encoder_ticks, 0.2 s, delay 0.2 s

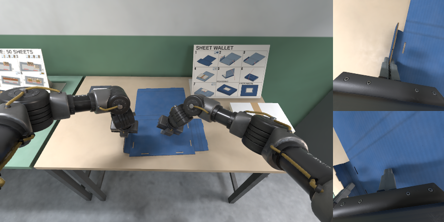R joints 58 9 -74 68 -56 -29 -42, 594 15 837, 26 36 -90, -13 -91 -40, 0. L joints 74 20 -100 85 -73 -36 -25, 581 194 853, 34 17 -93, 4 -99 -16, 3. Torso joints 815. Base. Head 0 48. Camera 126 -1 1510, 67 0 -74, 0 -100 0
2707,2145,1208,2819,1409,1714,1574,0,2886,2277,913,3013,1215,1641,1760,3,815,0,0,2048,2047,2595

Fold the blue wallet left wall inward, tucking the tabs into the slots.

2704,2140,1205,2803,1416,1721,1565,0,2887,2253,883,2982,1215,1642,1762,16,814,0,0,2048,2047,2595
